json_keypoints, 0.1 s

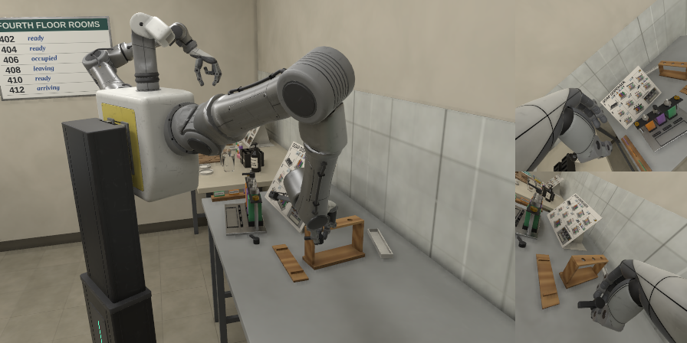R 325 -387 1040, 12 5 -99, 96 23 13, 15, tips 16 32 134, 25 63 135, 7 64 134, -11 47 60. L 531 417 1406, 0 0 -100, -82 57 0, 33, tips 14 -26 134, 25 -75 136, 7 -75 135, -11 -44 71. Base. Camera -466 -1059 1550, 62 73 -30, 75 -66 -3
{"right": {"points": [310.6, -393.0, 1159.0, 308.5, -391.3, 1037.7, 342.5, -383.1, 1042.4], "thumb": [15.6, 32.1, 133.8], "index": [25.4, 63.4, 134.9], "middle": [7.0, 63.6, 134.3], "ring": [-10.8, 46.7, 60.3]}, "left": {"points": [531.9, 417.8, 1526.0, 509.6, 432.7, 1406.0, 553.3, 402.2, 1405.9], "thumb": [14.5, -25.8, 134.1], "index": [25.3, -75.3, 135.7], "middle": [6.8, -75.3, 135.2], "ring": [-10.6, -43.5, 70.9]}, "base": [0.0, 0.0, 0.000]}

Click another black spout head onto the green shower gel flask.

{"right": {"points": [358.8, -375.3, 1161.8, 376.0, -367.0, 1042.9, 395.3, -362.6, 1047.7], "thumb": [17.6, 58.0, 124.6], "index": [23.0, 50.8, 130.2], "middle": [6.3, 52.3, 129.0], "ring": [-10.8, 46.1, 60.6]}, "left": {"points": [532.9, 416.4, 1525.8, 510.6, 431.3, 1405.9, 554.3, 400.8, 1405.8], "thumb": [14.7, -25.2, 133.9], "index": [25.4, -75.6, 135.4], "middle": [6.8, -76.1, 135.1], "ring": [-10.6, -43.4, 70.8]}, "base": [0.0, -0.1, 0.000]}
